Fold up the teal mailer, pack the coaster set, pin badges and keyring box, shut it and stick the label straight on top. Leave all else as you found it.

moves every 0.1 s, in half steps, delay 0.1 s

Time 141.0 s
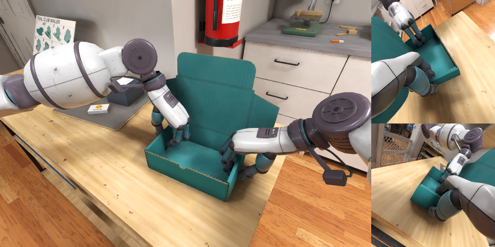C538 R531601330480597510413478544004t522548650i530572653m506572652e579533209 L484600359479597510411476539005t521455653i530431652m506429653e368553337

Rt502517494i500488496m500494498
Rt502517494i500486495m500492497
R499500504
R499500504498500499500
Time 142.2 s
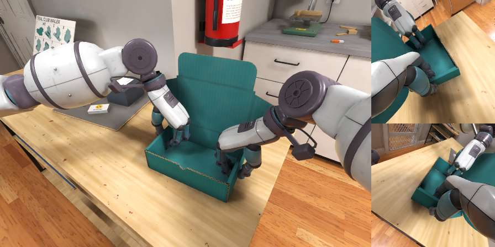C538 R530602330509599495411510545004t521545652i530570653m506570652e580527218 L484600359478597511411476539005t521455653i530431652m506429653e368554337

hold
hold
hold
Rt501517494i499493497m500496498 Lt503481493i500508497m500504499
R502510501t500506498i500498499m500499499 L498514501t501494498i500503499m500501499
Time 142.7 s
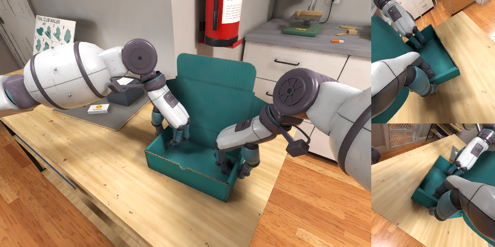C538 R530602330511599494412512545004t522545652i530570653m506570652e581527220 L484600359479597511411476539005t521455653i530431652m506429653e368554337

Rt500499500i500501500m500501500 L500512500t500501500i500499500m500499500
R501508502 L498510501
R501502502t500499500m500501500 L498504501i500499500m500499500
Ri500501500m500501500 Lt501500500i500499500m500499500
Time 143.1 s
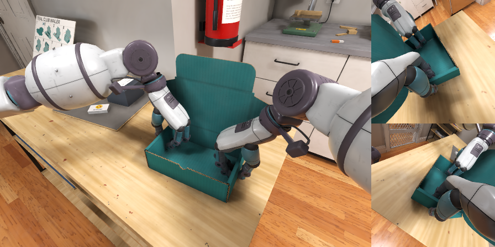C538 R530603330511599494412512545007t521543652i530571653m506571652e581527219 L484601359478597510411476539008t520457653i530430653m506428652e368554337

R500494500t500498500i500503500m500503500 L500496500t500502500i500497500m500497500
R499490498501500502500t500492500i500509500m500508501 L499488498498500499500t501509500i500491501m500492501
R501466498505500509500t500490501i500512501m500509502 L493462496491504484500t501513500i500485501m500488501
R503442497508500514500i500508501m500507502 L482438495485508469500t501513500i500484501m500487501
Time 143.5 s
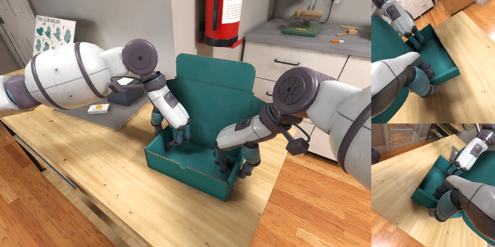C538 R530601330511599494412512545014t521541652i530575653m506575652e581526219 L484599359478597510411476539015t521460653i530426653m506424653e368554337

R507428494509500518500m500504501 L466426497481508464500t500512500i500486501m500488501
R507428490507500519500 L454426499482506468500t500511501i500489501m500488501
R521434478507502519500e516474454 L432434503485504475500t500511500i500489500m500488500
R537438462506502515500m500501500 L412440511489502482500t500511500i500489500m500488500
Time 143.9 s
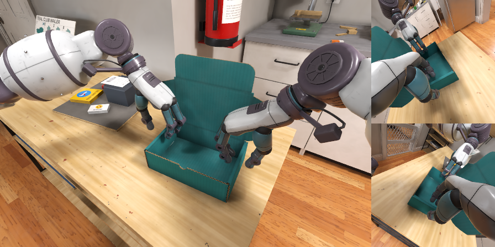C538 R531587329499600501411499546029t521533653i530583654m506582654e583523213 L479585358501600500411501545048t521475653i530407655m506408654e355553334

R554442441506500513500 L398450523493494490500t500511500i500489500m500489500
R563450430503500512500 L395460534494484493500t500512500i500489500m500489500
R557460436502500508500 L400474551495470497500t500512500i500489500m500489500
R543472453502500506500 L406486566496458501500t500512500i500489500m500489500
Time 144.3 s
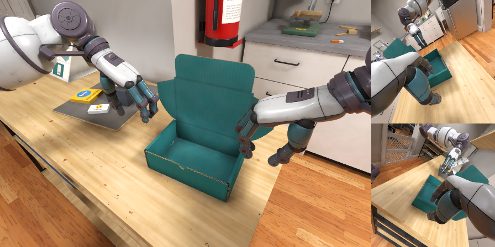C538 R540574319490599505412488546030t521533653i530583654m506583654e587516198 L460574362511599495409512540076t521489653i530393655m506393654e335548330

R524488476 L412496577497448505500t500511500i500489500m500489500
L414500585498444507500t500511500i500489500m500489500
L414502587499442504500t500510499m500489500
L414502587499442504500t500509499i500495500m500491500
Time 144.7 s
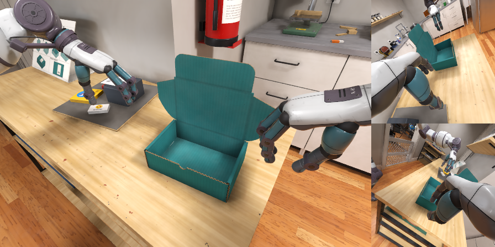C538 R546570313487599507412486546030t521533653i530583654m506583654e588512190 L441572378510599496401511507105t521504653i530378655m506379655e318542325

L415500582500442506500i500496499m500495500
L415500582500442506500
L416500584502442506500
L416500586502442506500
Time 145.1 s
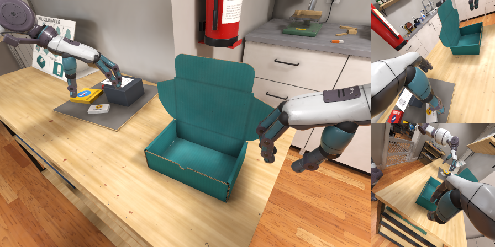C538 R546570313487599506412486546030t521533653i530583654m506583654e588513191 L423572395508600498406507466119t521513652i530372654m506370655e307535320

L416500586500442506500
L416500586502442506500
L416500586502442506500
L416500584502442506500
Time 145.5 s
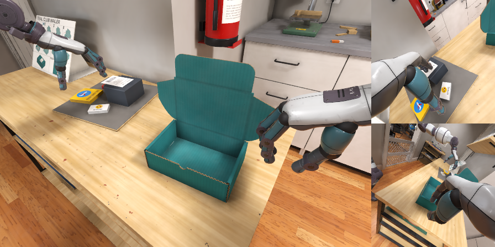C538 R546571313487599506412486546030t521533653i530583654m506583654e588513191 L406572413505600499428503430119t521513652i530371654m506370655e302531319

L416500586500442506500
L420502583500442506500
L434500569502452506500
L452500549502466506500
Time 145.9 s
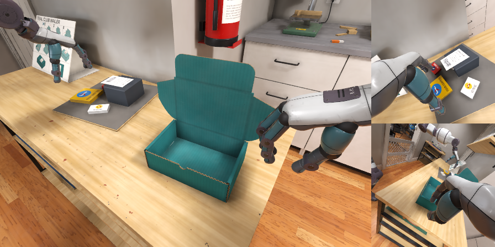C538 R546571313487599506412486546030t521533653i530583654m506583654e588513191 L388572431502600499462500407119t521513652i530371654m506370655e304531320

L474500526501482504500
hold
hold
hold
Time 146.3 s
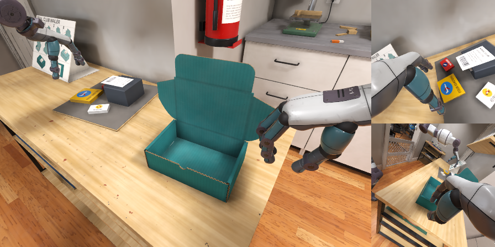C538 R546571313487599506412486546030t521533653i530583654m506583654e588513191 L382572438500600499478499403119t521513652i530371654m506370655e306532322

L501500502501500502500
hold
R499500498 L500500500
hold
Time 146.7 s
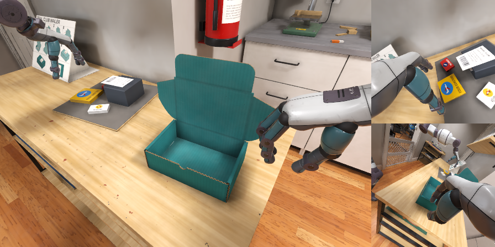C538 R546571313487599506412486546030t521533653i530583654m506583654e588513191 L382572438499600500477499403119t521513652i530371654m506370655e306532322

hold
hold
hold
L505520505
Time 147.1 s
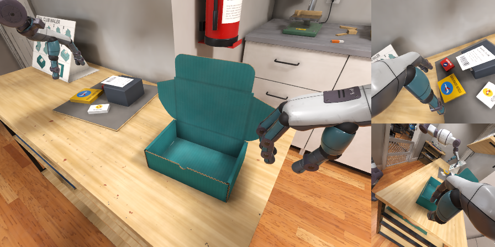C538 R546571313487599506412486546030t521533653i530583654m506583654e588512190 L382572438499600500477499403119t521513652i530371654m506370655e306532322

L509542510
L509570510500502500500
L507584509501502498500
L501590504
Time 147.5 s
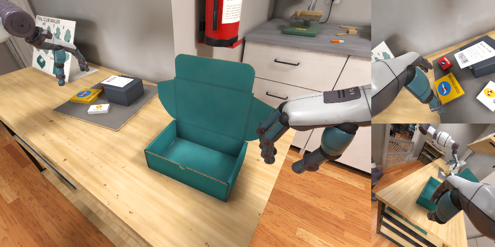C538 R546571313487599506412486546030t521533653i530583654m506583654e588512190 L383582439500600499477499403119t521513652i530371654m506370655e309535322

L501580502
L500566500
L500554500
L499538498
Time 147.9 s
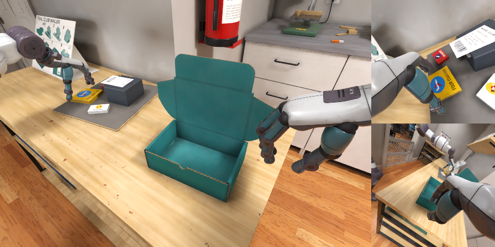C538 R546570313487599506412486546030t521533653i530583654m506583654e588512190 L383598440501600500477500403119t521513652i530371654m506370655e312542320

L500522500e500502500
L500508500
hold
hold
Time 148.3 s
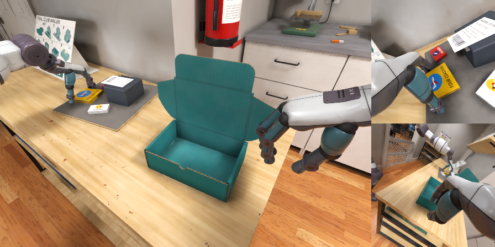C538 R546571313487599506412486546030t521533653i530583654m506583654e588513190 L383602440500600500477500403119t521513652i530371654m506370655e312543319

hold
hold
L499498498
hold
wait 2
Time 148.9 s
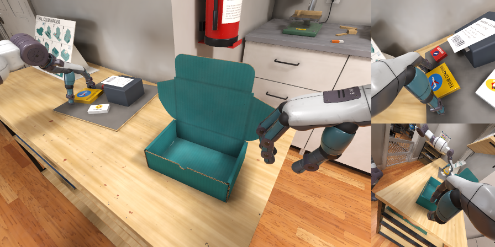C538 R546571313487599506412486546030t521533653i530583654m506583654e588513190 L383601440500600500477500403119t521513652i530371654m506370655e312543319

Lt500495501i500505501m500501500
Lt500491501i500508501m500505500
L500502500t500489501i500511501m500508500
Lt500494500i500505500m500510500
Lt500496500i500499500m500511500
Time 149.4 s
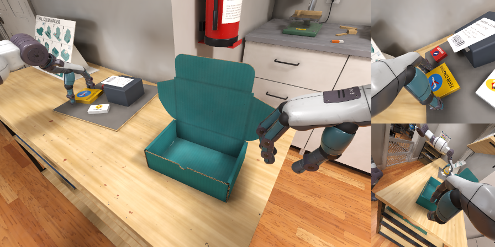C538 R546571313487599506412486546030t521533653i530583654m506583654e588513190 L383602440500600500477500403104t521503653i530381655m506377655e312543319

Lt500496500m500505500
Lt500499500i499500500m500499500
Lt500490501i500509501m500502500
Lt501479501i500515501m500507500
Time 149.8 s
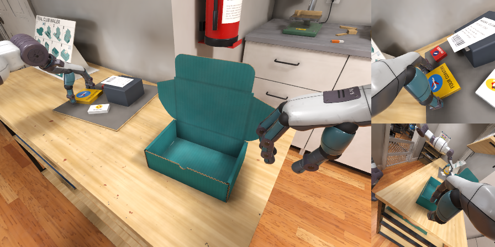C538 R546571313487599506412486546030t521533653i530583654m506583654e588513190 L383602440500600500477500403100t521501653i530380655m506382655e312543319

Lt501471500i500518501m500510500
hold
Lm500510500
Lt501475500i499515501m500509500
Lt501477500i499514501
Lt501478500m500508500
L500500500t501479500i500513501
L500496500
L500476500t501480500i500512501
L500448500m501507500
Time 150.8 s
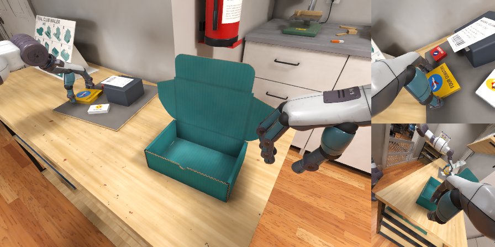C538 R546571313487599506412486546030t521533653i530583654m506583654e588513190 L383602440500600500477500403095t521498653i530383655m505383655e312543319

L500416500t501481501
L501400498t501482501i500511501
L509396489500506500500
L523406477498512501500m500507500
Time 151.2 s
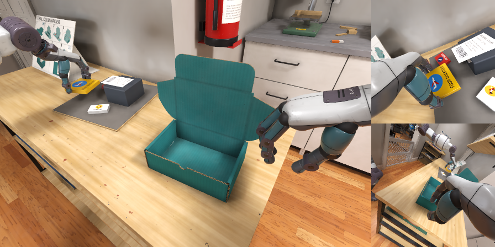C538 R546571313487599506412486546030t521533653i530583654m506583654e588513190 L383586440500600501477501403095t521498653i530383655m506383655e309538321

L541432455498524501500t501480500i499512501
L561462435498536501500t501479500
L575486419498544501500
L583494410498550501500t501480500
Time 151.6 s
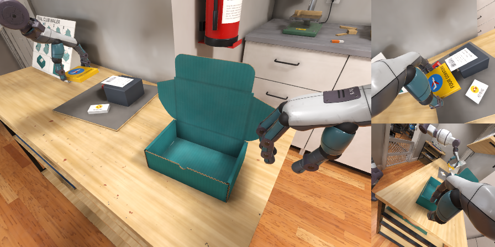C538 R546571313487599506412486546030t521533653i530583654m506583654e588513190 L391572431500600501461500408095t521498653i530383655m506383655e305532321

L586500407498552499500
L588502406498552499500t501481501
L588502406498552499500t500482501i500511501
L588500406498552499500t500483501
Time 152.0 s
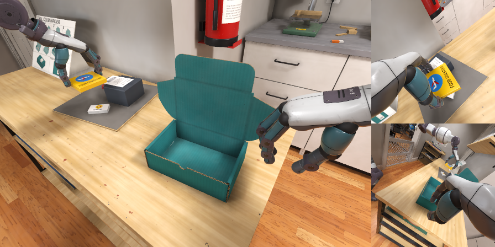C538 R546571313487599506412486546030t521533653i530583654m506583654e588513190 L408571412499600501431500427095t522498653i530383655m506383655e304532320

L587500405498552499500t500482501
L589500404498552499500t501480500i500512501
L587502405496552499500t501479500i499513501m500508500
L588502406496550499500t501478500
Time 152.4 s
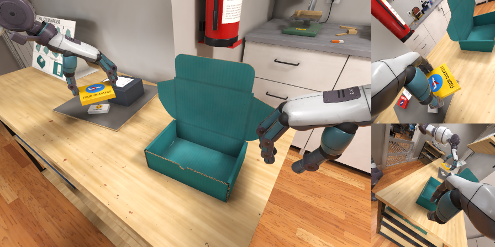C538 R546571313487599506412486546030t521533653i530583654m506583654e588513190 L426571392499600501409500458095t521498654i530383655m506383655e308535322

L591502410498550499500
L593502411498548499500t501480500
L595502417498542499500
L599504424498538499500t501481501i500512501m500507500
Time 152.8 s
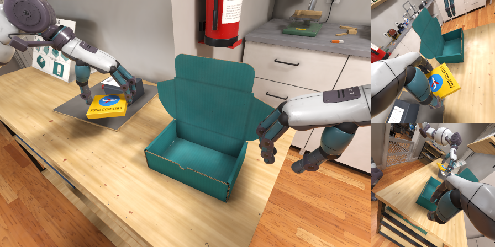C538 R546571313487599506412486546030t521533653i530583654m506583654e588513190 L445571373499600501400500492095t521498653i529383655m506383655e320541327

L605508431498532501500
L609510438498526501500t500482501i500511501
L613510443498522501500
L615512451499518498500t500479500i500513501
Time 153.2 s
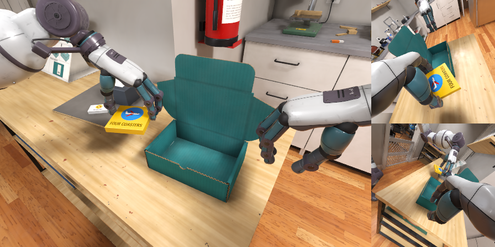C538 R546571313487599506412486546030t521533653i530583654m506583654e588513190 L466573358499600500401499516095t521498654i530383655m505383655e339548332

L616514455499514498500t501478500m500508500
L615514457499512498500
L593510463500510500500
L568506475500506500500
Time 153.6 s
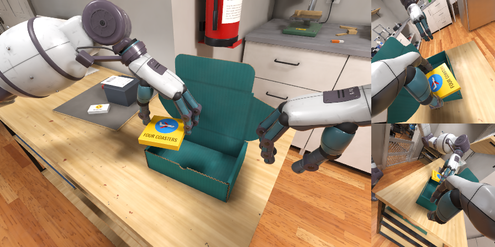C538 R546571313487599506412486546030t521533653i530583654m506583654e588513190 L490575348499600500404499527095t521498654i530383655m505383655e362554335

L534502486
L511500495t500480500
L498500501501500498500
hold
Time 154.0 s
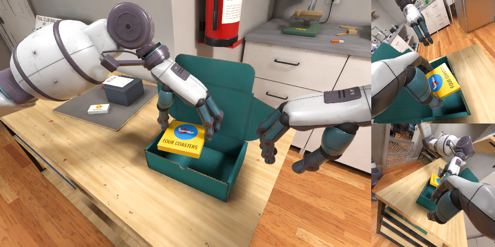C538 R546571313487599506412486546030t521533653i530583654m506583654e588513190 L500576344499600500405499530095t521498654i530383655m505383655e371555336

L501502502t501481501i500512501m501507500
L512512507
L524528512i499511501
L536548517499500498500m500507500
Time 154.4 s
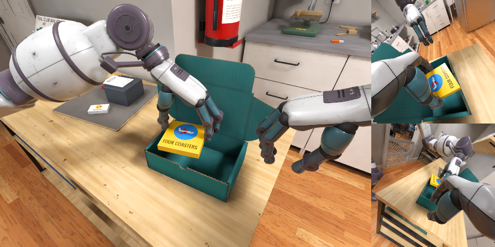C538 R546571313487599506412486546030t521533653i530583654m506583654e588513190 L500577345500600500405500530095t521498654i530383655m506383655e371555335

L537562519t501479500i499513501
L524576512t501478500m500508500
L512578505
L502572499
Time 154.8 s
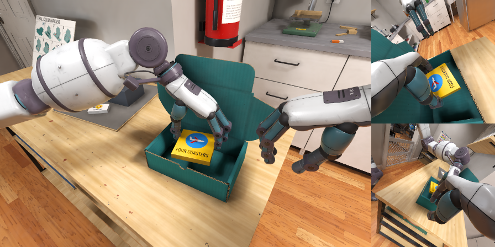C538 R546571313487599506412486546030t521533653i530583654m506583654e588513190 L507590348500600500405500530095t521498654i530383655m506383655e376559333

L498558499
L500538500
L500522500t501480500
L500508500
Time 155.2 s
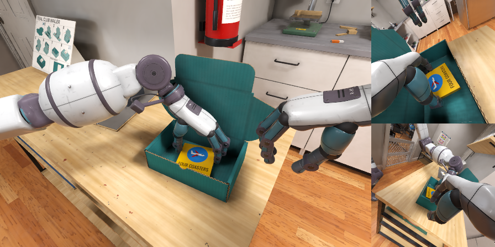C538 R546571313487599506412486546030t521533653i530583654m506583654e588513190 L507602348500600500405500530095t521498654i530383655m506383655e376562329

hold
Lt501481501i500511501m500507500
Lt500482501
L500500500500500500500t500483501i500510501m500506500
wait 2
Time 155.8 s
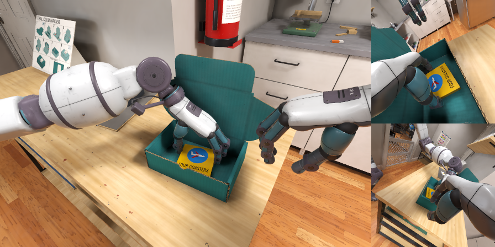C538 R546571313487599506412486546030t521533653i530583654m506583654e588513190 L507603348501600500405501530095t521499653i530383655m506383655e376563329

hold
L500500500
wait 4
L500502500t500492501i500505501m500503500
L500504500t500501500i500499500m500500501
L500506500m500499500
Li500499500m500499500
Lt500501500i500499500m500499500
Lt500501500i500498500m500498500
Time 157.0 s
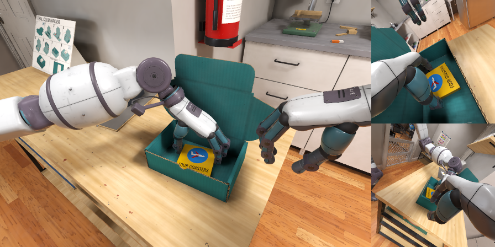C538 R546571313487599506412486546030t521533653i530583654m506583654e588513190 L508603348501600500405501530098t521501653i530382655m506382655e376563329

Lt500506500i500495500m500494500
Lt500508500i500494500m500490500
Lt500506500i500496500m500490500
Lm500492500
hold
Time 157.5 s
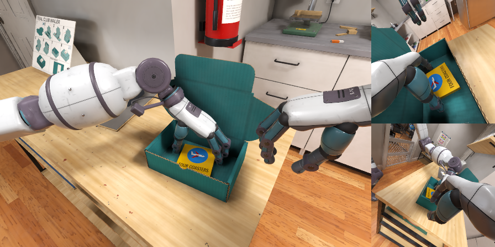C538 R546571313487599506412486546030t521533653i530583654m506583654e588513190 L507603348501600500405501530114t521509653i530375655m506374655e376563329

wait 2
Lm500499500
L500482500m500500499
L498452501
L496418499m500503500
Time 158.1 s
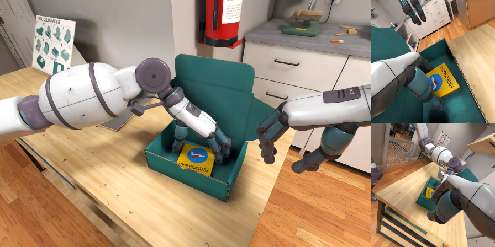C538 R546571313487599506412486546030t521533653i530583654m506583654e588513190 L507602348501600500405501530116t521509653i530375655m506371654e376563329

L488396495m500503501
L468396499
L443414506
L413444516m500501500
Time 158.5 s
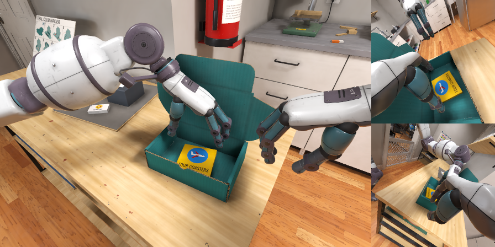C538 R546570313487599506412486546030t521533653i530583654m506583654e588513190 L504583348501600501405501530114t521509653i530375655m506374655e374557334

L388466530
L375480537
L374486540499498502500
L382488546499492502500
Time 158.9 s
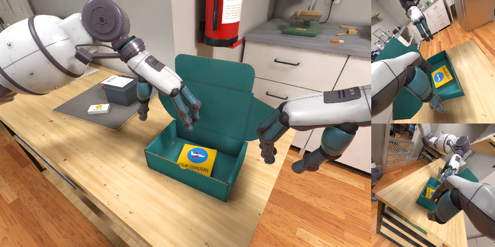C538 R546571313487599506412486546030t521533653i530583654m506583654e588513190 L483574353501600501405501530114t521509653i530375655m506375655e355552335

L390490558498484501500
L402492572498476501500
L409494582499470502500
L420496593499462502500
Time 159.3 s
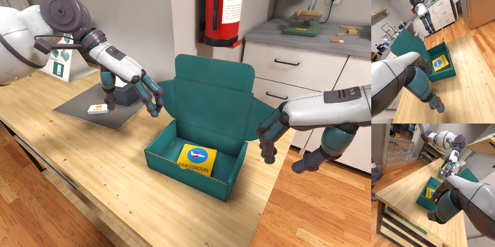C538 R546571313487599506412486546030t521533653i530583654m506583654e588513190 L460571365501600500402501519114t521509653i530375655m506375655e334546332

L430498605500454500500
L437500614500448500500
L440500617501446502500
L443500620502444501500
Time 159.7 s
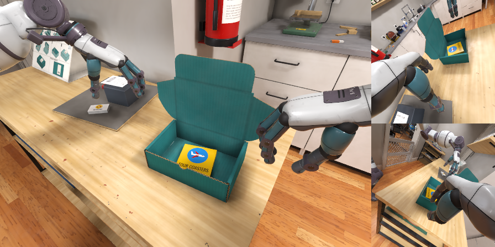C538 R546571313487599506412486546030t521533653i530583654m506583654e588513190 L445571386501600499401501488114t521509653i530375655m506375655e324541330

L443500620502442501500
L443502620502442499500
L442502618502444499500
L443500620504444501500
